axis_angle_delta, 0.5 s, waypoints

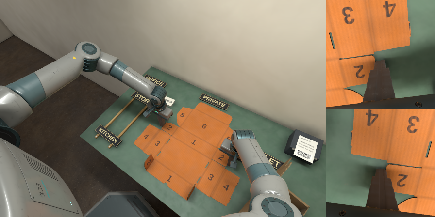R 679 -285 17, 0 -1 -100, -17 99 -1, 0. L 611 118 16, -1 1 -100, -17 99 1, 0. Base. Camera 287 -339 946, 35 46 -81, 71 -70 -9

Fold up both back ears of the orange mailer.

right position: 0.0 0.2 2.5; rotation: 0.98 0.01 0.19 0.7
left position: 0.0 -0.2 2.5; rotation: -0.97 -0.15 -0.17 0.7
base: 0.0 0.0 0.0
